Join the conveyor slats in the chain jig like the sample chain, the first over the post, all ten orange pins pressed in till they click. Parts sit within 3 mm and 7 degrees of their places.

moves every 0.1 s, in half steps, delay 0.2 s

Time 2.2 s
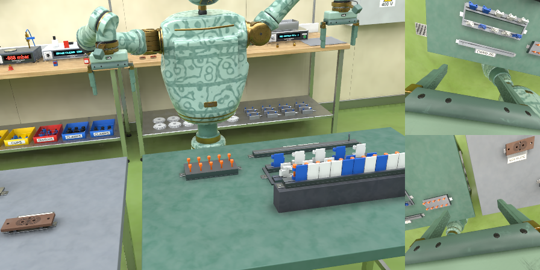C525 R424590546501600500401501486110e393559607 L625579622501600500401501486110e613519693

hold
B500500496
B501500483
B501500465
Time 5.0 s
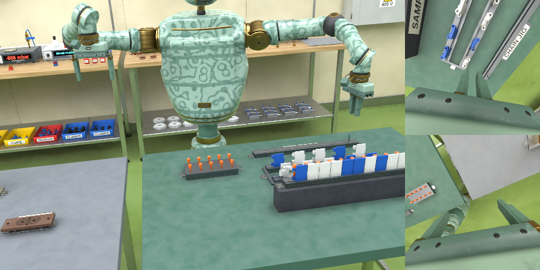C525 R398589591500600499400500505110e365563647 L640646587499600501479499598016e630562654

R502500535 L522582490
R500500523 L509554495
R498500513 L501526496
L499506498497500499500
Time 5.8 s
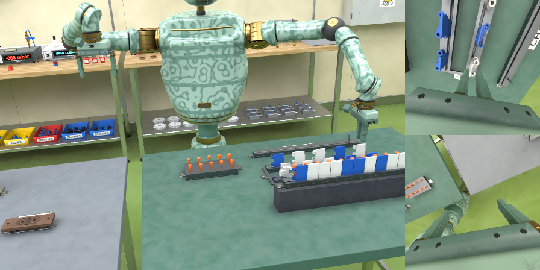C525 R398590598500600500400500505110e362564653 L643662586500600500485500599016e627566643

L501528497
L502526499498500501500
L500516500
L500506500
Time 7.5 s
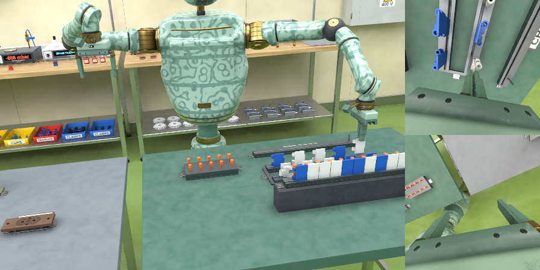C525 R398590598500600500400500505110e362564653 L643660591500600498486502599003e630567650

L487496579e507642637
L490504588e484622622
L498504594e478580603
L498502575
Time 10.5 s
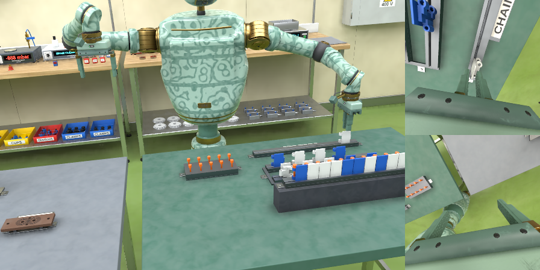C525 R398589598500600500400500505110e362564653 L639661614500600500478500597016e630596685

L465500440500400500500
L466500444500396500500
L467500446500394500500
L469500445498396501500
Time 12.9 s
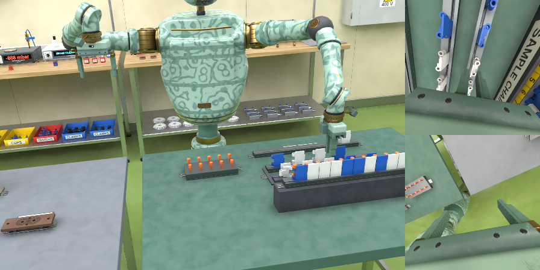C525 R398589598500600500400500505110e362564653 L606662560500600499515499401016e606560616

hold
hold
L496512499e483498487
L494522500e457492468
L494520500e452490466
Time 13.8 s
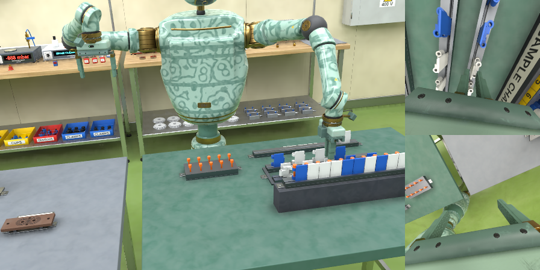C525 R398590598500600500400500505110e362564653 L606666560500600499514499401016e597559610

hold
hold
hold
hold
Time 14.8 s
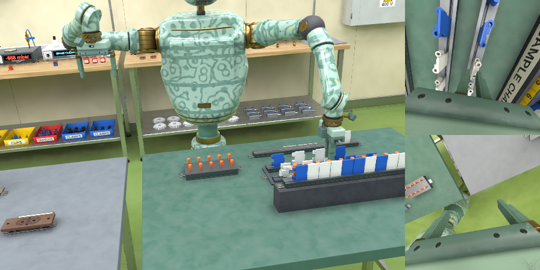C525 R398590598500600500400500505110e362564653 L605666560500600499514499401016e596558609

L496426499501502502500e525458530
L494406502e530450538
L496408501e533458541
L496428499e528476533
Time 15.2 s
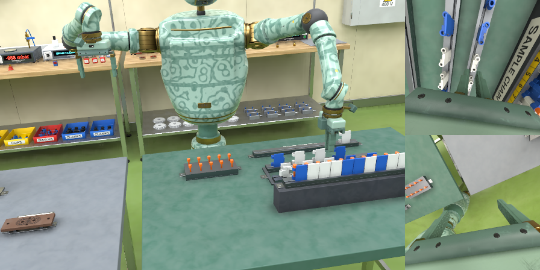C525 R398589598500600500400500505110e362564653 L604650560499600499513499401016e601550615

L498460501e517490519
hold
L500498500
hold
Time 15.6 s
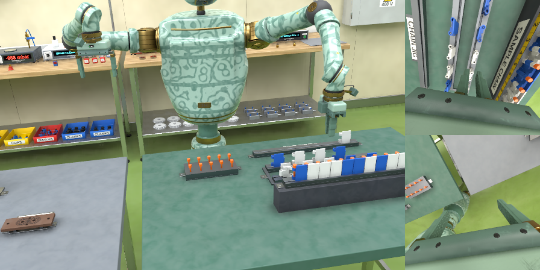C525 R398590598500600500400500505110e362564653 L604643560499600500514500401016e605547620

hold
L505496502
L514490504
L528480507499498498500
L542472513497494497500
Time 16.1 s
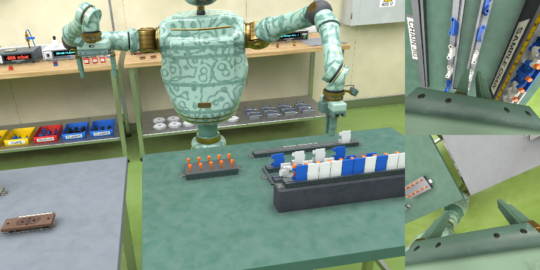C525 R398590598500600500400500505110e362564653 L605642560499600500513500401016e606546621

L557464519496494495500e530488538
L566458526497492497500e538490548
L573458534497492497500e541492558
L578460543495490498500e545496565
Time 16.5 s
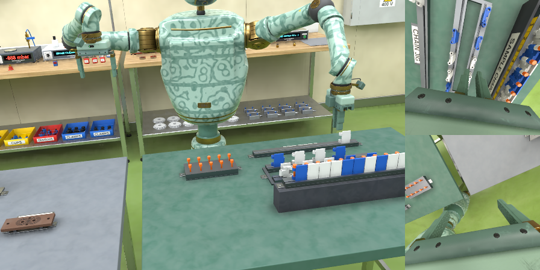C525 R398590598500600500400500505110e362564653 L615636563502600498517497401016e612544628

L579464551496490499500e548504572
L574472557496492501500e547514577
L566486562499492503500e547530577
L553498562498494507500e544540574
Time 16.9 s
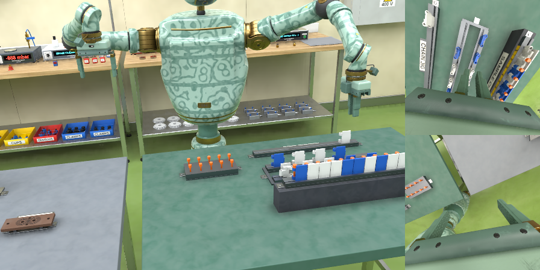C525 R398590598501600500400501505110e362564653 L631627572503600494524494403016e622545644

L541512558499496509500e539552571
L529526554499496509500e535566564
L520540546501492510500e527572548
L508550537505490509500e519576536
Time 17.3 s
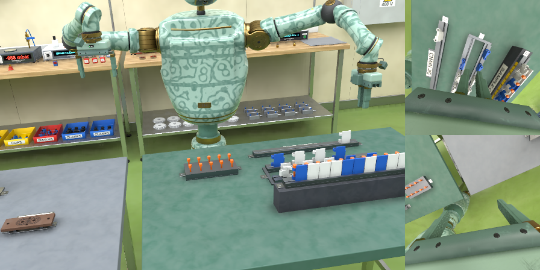C525 R398590598501600500400501505110e362564653 L642628585498600492528493404016e630556659

L495558527508488510500e512580517
L479560512508490510500e506580504
L466560499508496510500
L454554482507502508500e492576477
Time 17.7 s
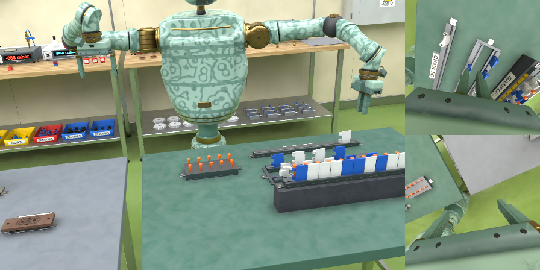C525 R399589598500600500400500505110e362564653 L642640592489599495536500407016e633572664

L442544467506504504500e487560462
L433532453504508501500e483552449
L431522445504512499500e477548446
L436506442501514497500e476534441
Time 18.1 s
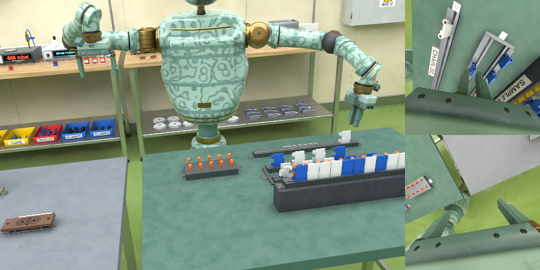C525 R399589598500600500400500505110e362564653 L631651586485599501534506406016e631587657

L435496440500514494500e473524439
L439488440499514490500e472516444
L445482445497514491500e474506443
L453478448497512491500e474502450
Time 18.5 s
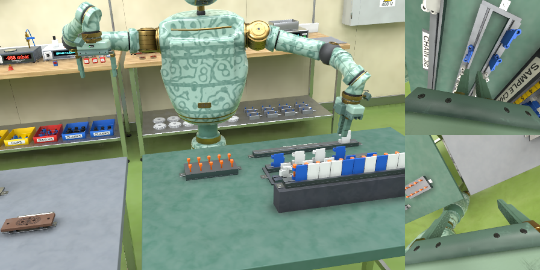C525 R399589598500600500400500505110e362564653 L619651575489599503526506404016e625593644

L460476457497510491500e477498457
L467478465497508491500e480498467
L476480472497508491500e484494472
L482484479498506494500e489494480
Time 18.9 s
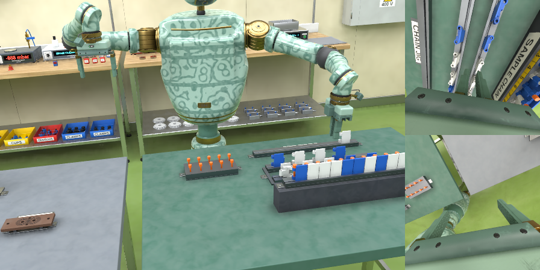C525 R398590598500600500400500505110e362564653 L608646564497600501517502402016e620592634

L492490488499502496500
L497496497
hold
hold
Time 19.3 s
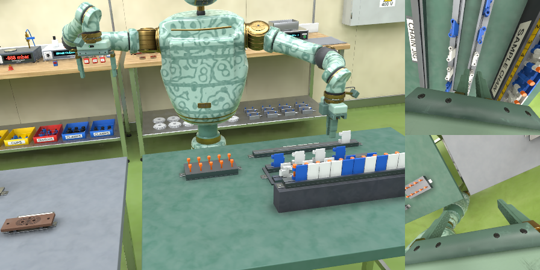C525 R398590598500600500400500505110e362564653 L606644561500600501515501401016e618592631

L500500500
L500502500
L500514500
L500530500498502501500
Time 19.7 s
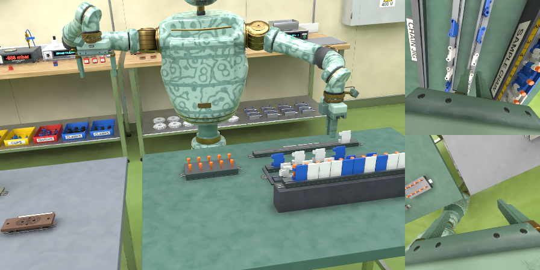C525 R398590598500600500400500505110e362564653 L606645560500600500515500401016e618592631

L501556502
L499574503
L498568501
L500548500
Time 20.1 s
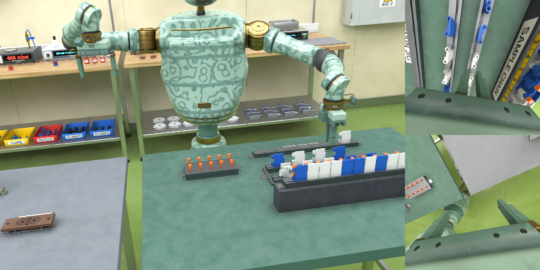C525 R398590598500600500400500505110e362564653 L606657561500600500514500401016e617596632

L500526500
hold
hold
L501498502
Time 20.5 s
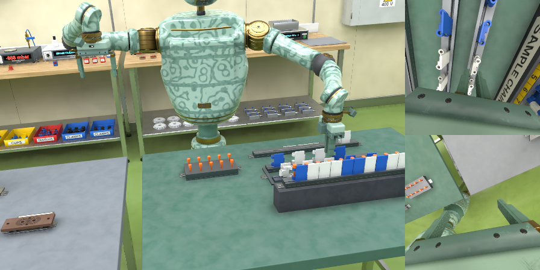C525 R398589598500600500400500505110e362564653 L606662560500600500514500401016e616599631

L503500501
L504510501
L504522501500498500500
L504528501
L502526499
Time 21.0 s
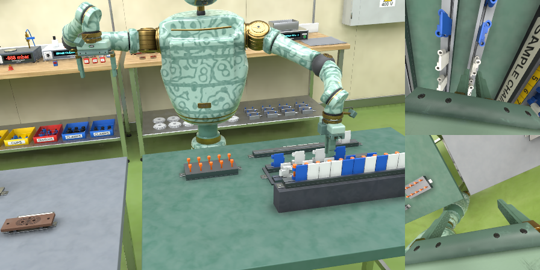C525 R398589598500600500400500505110e362564653 L607664560500600500515500401016e616600632

L500516500
L500508500500500500484
hold
hold
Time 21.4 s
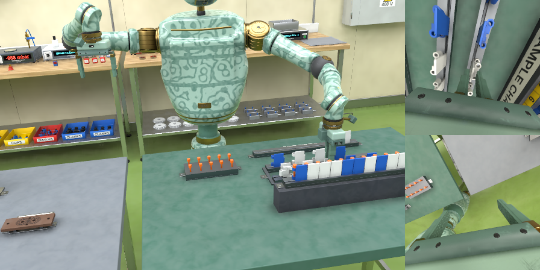C525 R398590598500600500400500505110e362564653 L607668560500600500515500401003e615601631

hold
L500498500
L500484500498500501500
L500464500498502501500
L501436504498520501500
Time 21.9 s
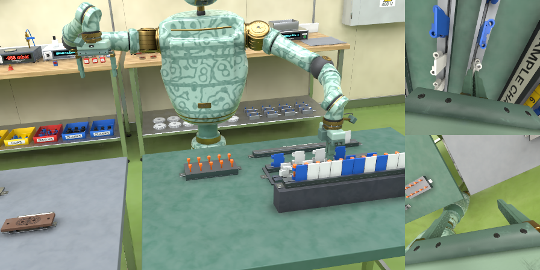C525 R398590598500600500400500505110e362564653 L607667560500600500515500401003e615601631

L503418509500542500500
L508426525500572500500
L515448539500594500500
L521474554503606501500
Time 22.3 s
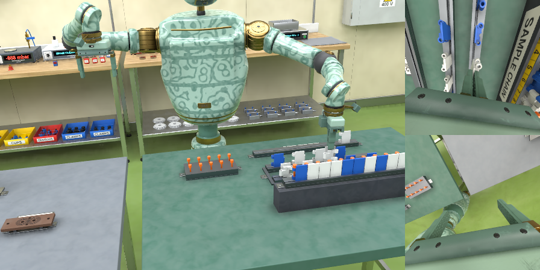C525 R398590598500600500400500505110e362564653 L608652563500600499476499403003e619595634

L523490560503608501500
L524498564503608501500
L524500564500606500500
L524500564501608502500
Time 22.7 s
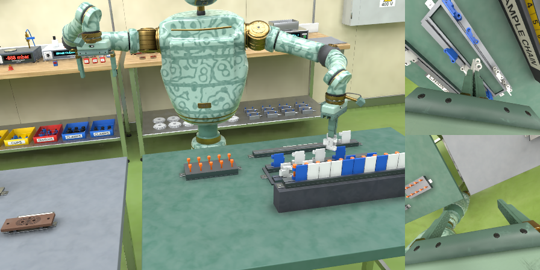C525 R399590598500600500400500505110e362564653 L612649574500600500420499440003e626591645

L524500564501610502500
L524504564501608502500
L525508561500608500500
L526514559500608500500
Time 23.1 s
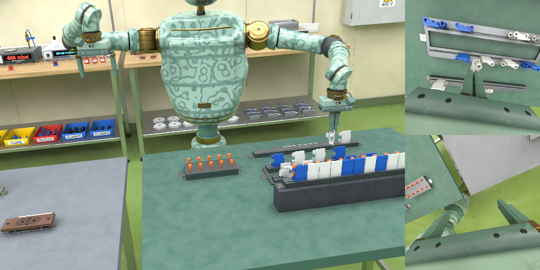C525 R398589598500600500400500505110e362564653 L617650589499600500403499523003e631583657

L526518559500610500500
L526524557500608500500
L527528554501604502500
L528536562501586502500
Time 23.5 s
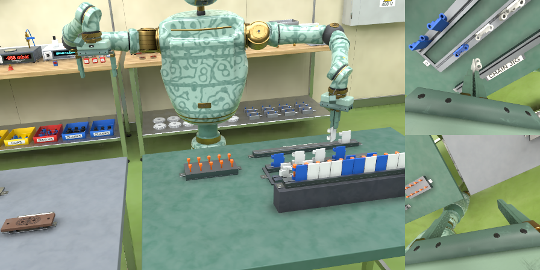C525 R398589598500600500400500505110e362564653 L623655601500600500448500586003e633572666

L529544573500564500500
L519540563500534500500
L505528547500512500500
L500514525
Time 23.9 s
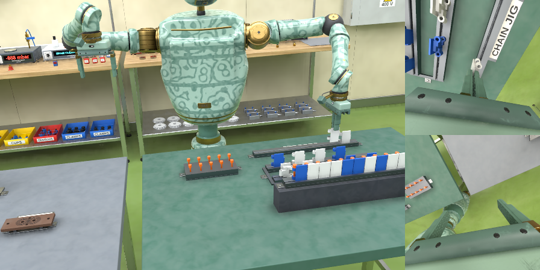C525 R399589598500600500400500505110e362564653 L627662613500600500484500599003e633565670

hold
hold
hold
L499506498499502498500
L499514498499504498500
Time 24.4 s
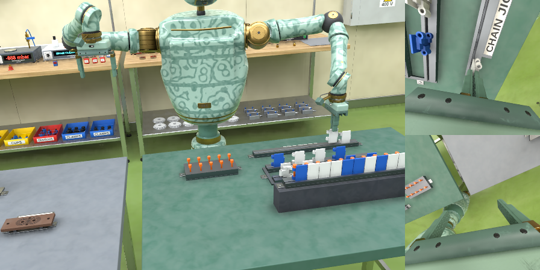C525 R398589598500600500400500505110e362564653 L627664616500600501485499599003e633563671

L499518498499504498500
L502518499
L510512503
L516504503
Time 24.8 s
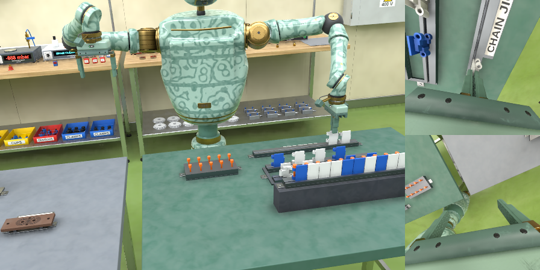C525 R398590598500600500400500505110e362564653 L627668615501600500487500599003e633566670

L520500504
L520500504
L516502503
L507502502500500500513
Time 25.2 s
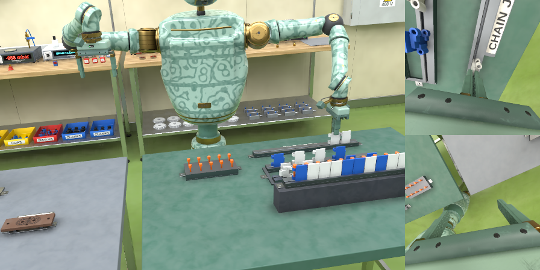C525 R398589598500600500400500505110e362564653 L631668616501600500487500599003e633566670

hold
L501500502
hold
hold
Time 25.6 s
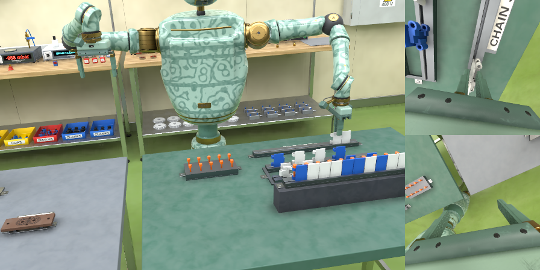C525 R399590598500600500400500505110e362564653 L632668616501600500487500599016e633566670

hold
hold
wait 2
L500482500
L501468496500498500500
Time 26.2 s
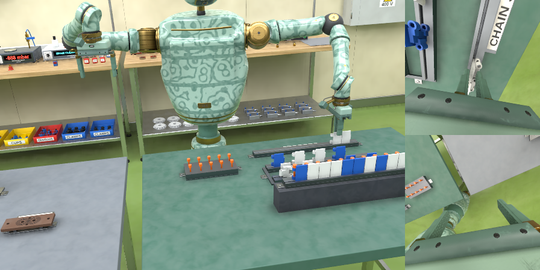C525 R398589598500600500400500505110e362564653 L632668616501600500487500599016e633565670

L504464482500488500500
L511470464500472500500
L515482452502442499500
L516494448502416499500
